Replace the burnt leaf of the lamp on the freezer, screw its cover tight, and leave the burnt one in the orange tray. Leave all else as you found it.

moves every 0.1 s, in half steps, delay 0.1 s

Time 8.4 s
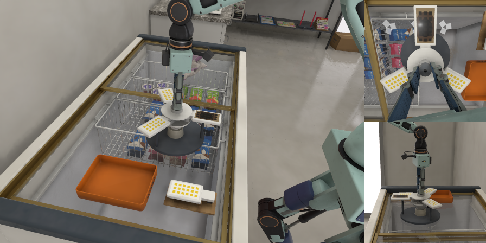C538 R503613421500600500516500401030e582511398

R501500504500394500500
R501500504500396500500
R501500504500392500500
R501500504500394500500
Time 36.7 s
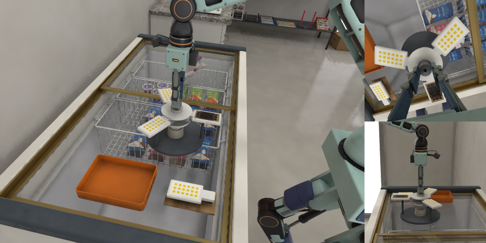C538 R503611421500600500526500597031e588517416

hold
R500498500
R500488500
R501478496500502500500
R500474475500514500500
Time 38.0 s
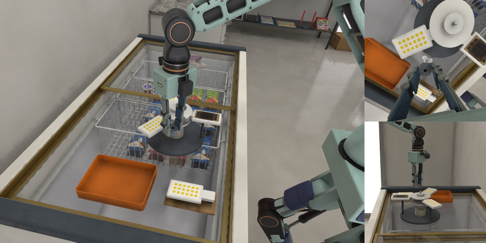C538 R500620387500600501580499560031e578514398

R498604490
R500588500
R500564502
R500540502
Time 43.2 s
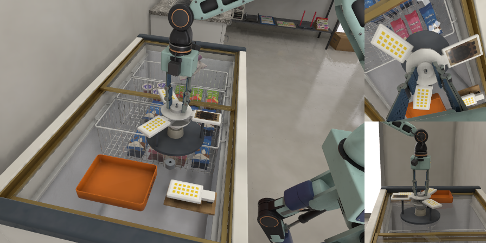C538 R503617421500600500594500465040e583513404

R500468498500502500500
R504452493500504500500
R509448479500510500500
R527462444500528498500
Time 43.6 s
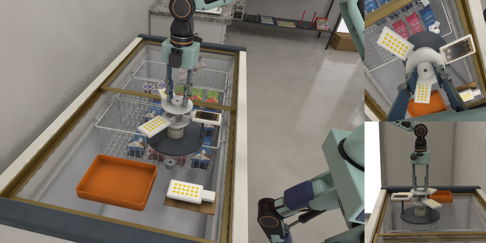C538 R504607419500600500592500462040e586509401

R546484412500544498500
R552500398500550500500
R553510393500554500500
R550524398498552499500
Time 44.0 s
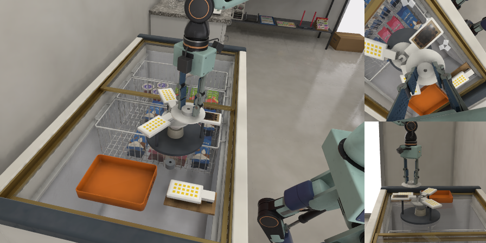C538 R513606401499600501576501435040e593502392

R548544405498548499500
R536572431500536498500
R522596455498524499500
R509612479498512500500e450528515
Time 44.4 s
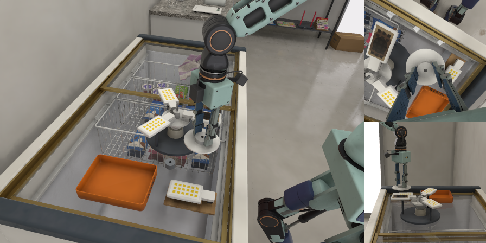C538 R523618383500600501551501414040e596498383

R503610495
R500590500
R500570500
R500540500
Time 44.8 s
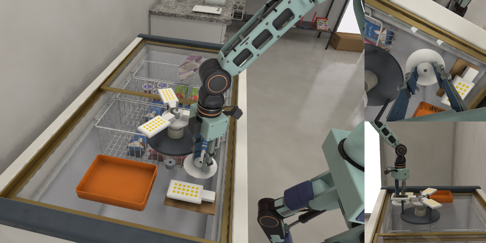C538 R523640381500600500548500413040e585505386

R500524500500500500500
R500510500
hold
hold
R498500500
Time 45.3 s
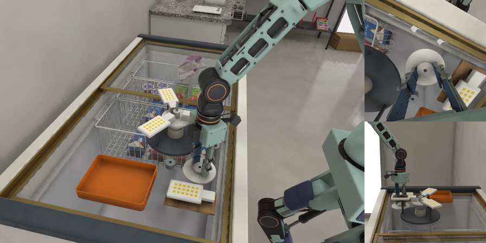C538 R523645381500600500548500413040e581508386

hold
R500500500
hold
R500500500500500500514
hold
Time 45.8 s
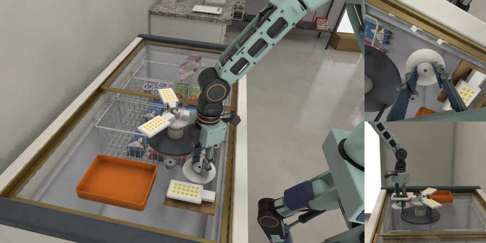C538 R523645381500600500548500413040e581508386

hold
hold
hold
R502490500
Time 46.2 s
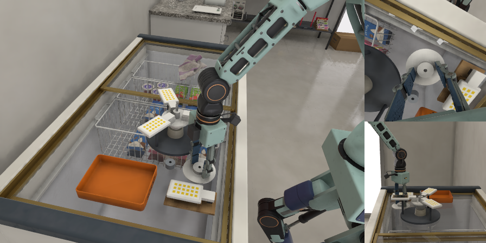C538 R523645381500600500548500413054e581508386

R502472500
R501440504500502500500
R498408509500504500500
R491396529500516500500
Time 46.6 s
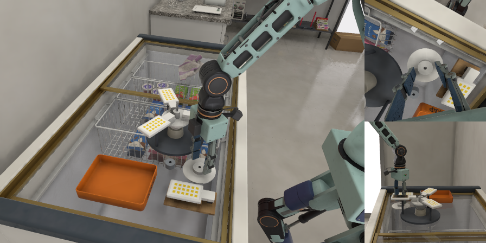C538 R523635382500600500548500412054e589502385

R483398556500530500500
R478422584500544498500
R471444603498556499500
R467464612498560499500
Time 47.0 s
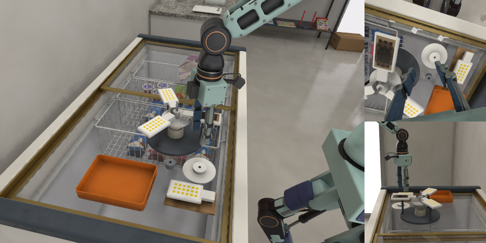C538 R519615396500600500523500403054e594500387

R469474611500558500500
R477486586502546500500
R485500555502530500500
R491506529502516501500
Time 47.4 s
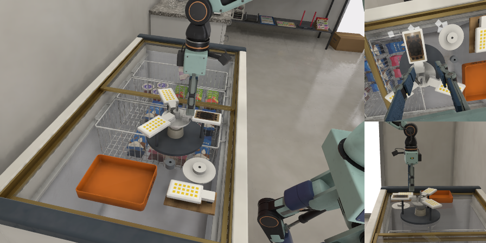C538 R513610417501600500485500401054e589504392

hold
hold
R500500498500500500500
hold
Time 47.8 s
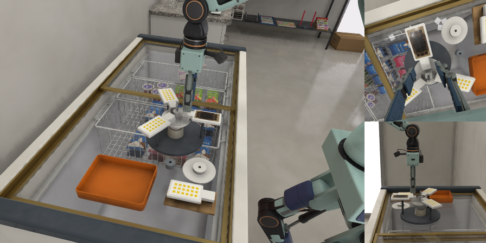C538 R513611419500600500480500402054e589504393

hold
R500506500
R500516500
R500530502
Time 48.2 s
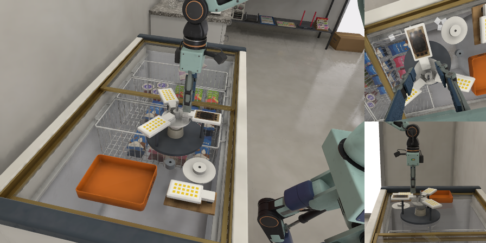C538 R513612419500600500480500402054e588505393

R500540500
R500536500
R500526500
R500514500
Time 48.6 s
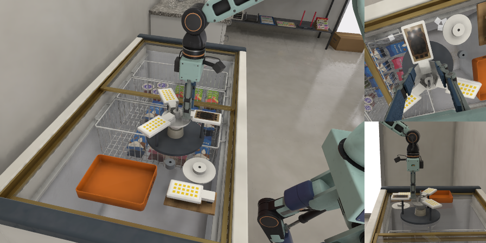C538 R513619419500600500480500402054e586507394

hold
hold
R500500502500500500464
hold
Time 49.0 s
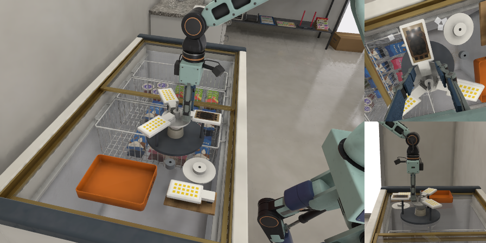C538 R513621419500600500480500402054e585507394

R500500500
hold
hold
hold
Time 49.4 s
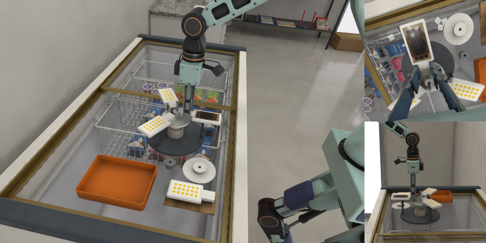C538 R513621419500600500480500402027e585507394

hold
R500490500
R500478500
R500460500
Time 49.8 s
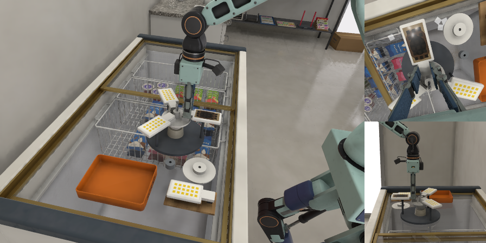C538 R513619419500600500480500402027e586506394

R500444500
R486434485500500500500
R462430464500500502500
R438448442501500504500
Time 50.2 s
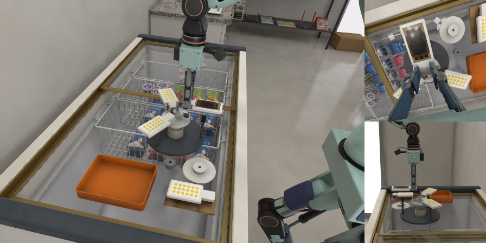C538 R511607417499600500480500402027e589504392

R421480427501500504500
R414500423501500504500
R412502421501500506500
R414500423500500508500
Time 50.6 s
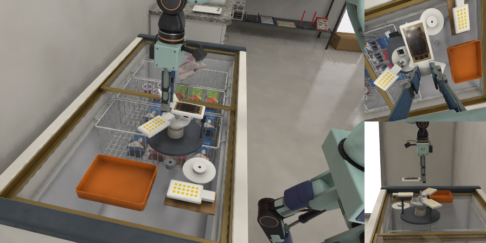C538 R493602401497600501480501402027e581508387

R414500421500500508500
R414500421
R414500421501500506500
R414502423502498508500
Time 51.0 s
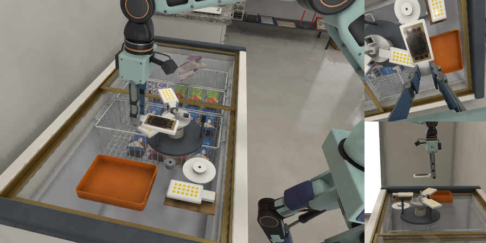C538 R472602382493600502479501402027e565522378

R416504422500498508500
R430532435500500506500
R450570457
R470596479
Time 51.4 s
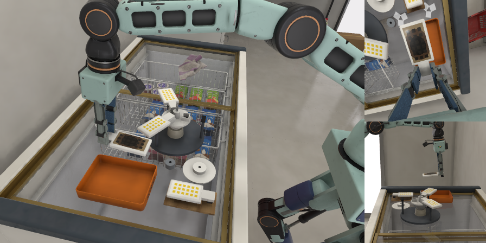C538 R458607369490599503480501402027e554536371

R488604493
R498582500
R500552502
R500528502500500502500
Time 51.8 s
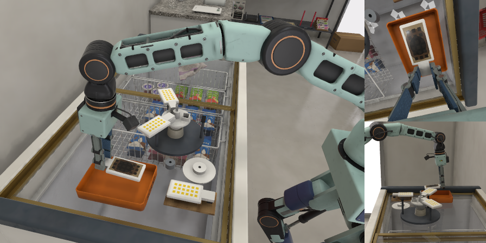C538 R455627367489599502480500402027e551544370

R500512502
hold
hold
R500518502
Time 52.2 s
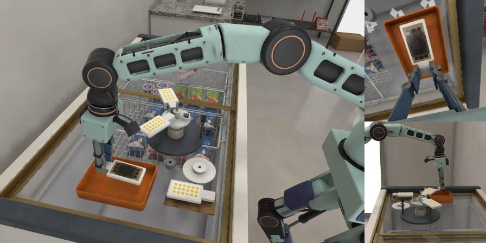C538 R455629367488599503480500402027e551544370

R500538500
R500550500
R500548500
R500538500
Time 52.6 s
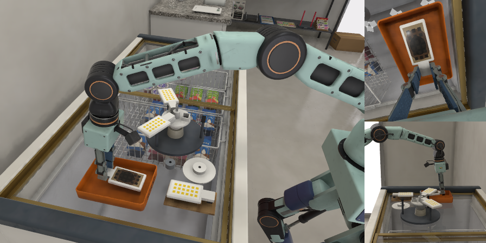C538 R455639367488599503480500402027e549548370

R500526500
R500510500
hold
hold
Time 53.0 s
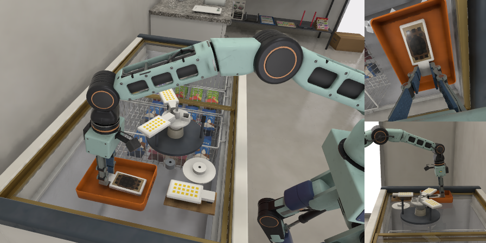C538 R456642367489599503480500402027e549549370

R500502500500500500519
hold
hold
hold
hold
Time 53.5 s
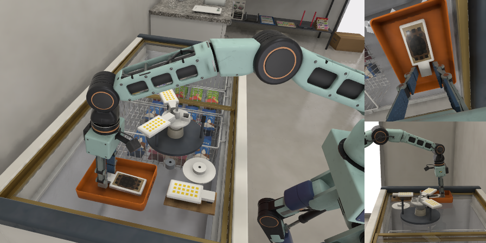C538 R456642367489599503480500402046e549549370

hold
R500490500
R500474500
R510454498500486500500
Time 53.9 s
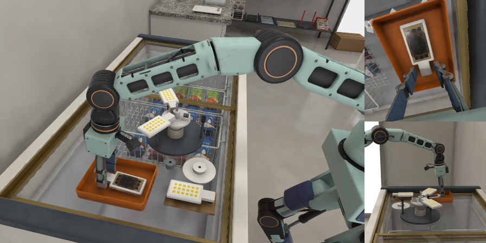C538 R456640367489599503480500402046e549548370

R529438493500464500500
R549444490500440498500e537424532
R562468486499420496500
R571490486501410496500
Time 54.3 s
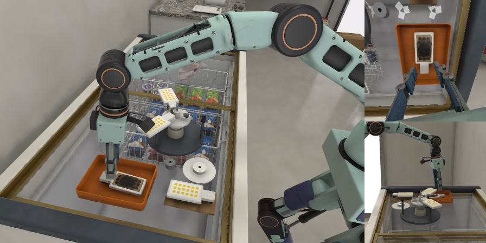C538 R465629365489599498523500403046e556533376

R573496485503410495500
R574494483503408495500
R573496485503406495500
R571496486503408495500
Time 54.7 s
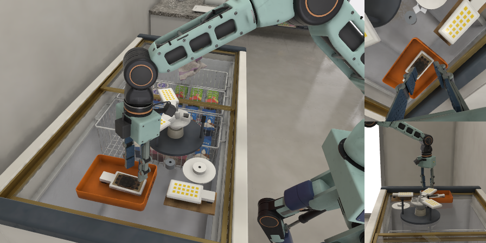C538 R481628361494600494580501441046e564523383

R573496485503408495500
R573496485503408497500
R573496485503408497500
R573496485504408499500e531478523
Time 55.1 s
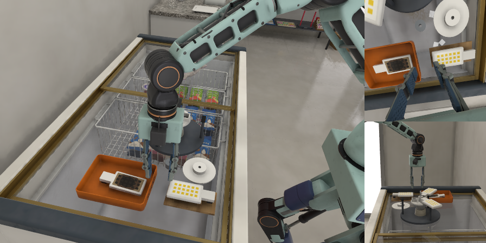C538 R497627358500600495600501508046e572516388

R571496486504408499500e531478523
R573496485504408499500e532478519
R572496484504408499500e535476516
R571498486502410501500e535478516
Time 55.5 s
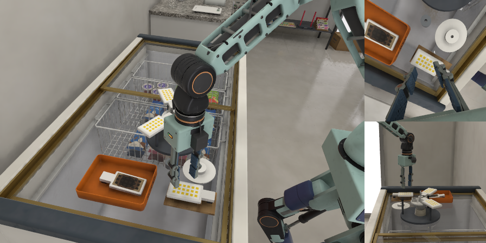C538 R513626355501600499571500570046e579511392

R567500487502412501500e534480518
R557506489502426500500
R537512492500452500500
R519514495500474500500
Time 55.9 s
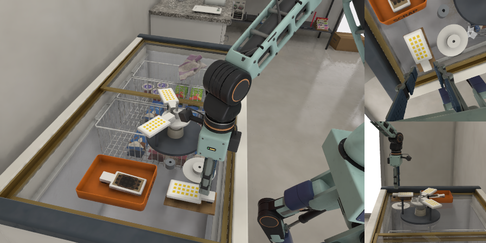C538 R525627352499600500524500597046e585507395

hold
R501502498
hold
hold
R500510500
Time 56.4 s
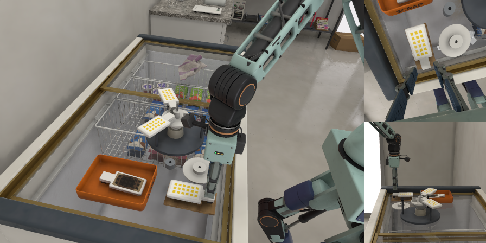C538 R526628352500600500520500598046e585508395

R500524500
R500538500
R500544502
R500538502
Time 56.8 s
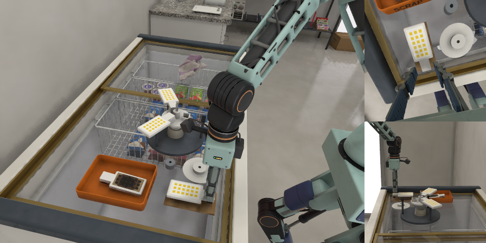C538 R527634352500600500520500598046e581511395

R500526500
R500512500
hold
hold
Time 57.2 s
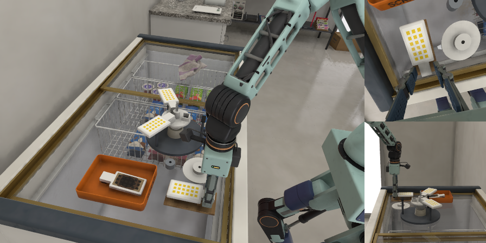C538 R527639352500600500520500598046e579512395

hold
R500500500500500500472
hold
hold
hold
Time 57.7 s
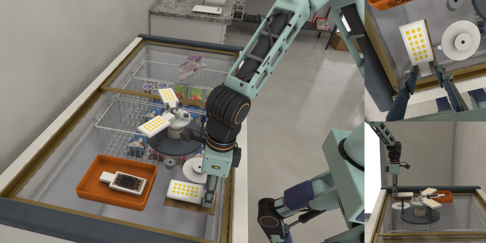C538 R527639352500600500520500598035e579512395

hold
hold
R500490500
R500472500
